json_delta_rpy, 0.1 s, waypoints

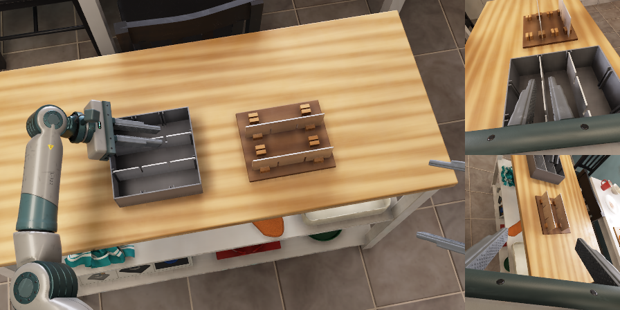R 467 -251 1131, 49 56 -67, 87 -26 41, 128. L 753 283 928, 5 -81 -59, -100 -6 0, 24. Base. Camera 222 156 2109, 36 -4 -93, -12 -99 0

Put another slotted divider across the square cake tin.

{"right": {"position": {"x": -0.3, "y": -0.1, "z": 0.1}, "rotation": {"roll": 0.0, "pitch": -0.1, "yaw": 0.0}}, "left": {"position": {"x": -9.8, "y": -46.0, "z": 53.3}, "rotation": {"roll": 0.0, "pitch": 0.2, "yaw": -0.2}}, "base": {"forward": 0.8, "left": 0.0, "turn_left": 0.0}}
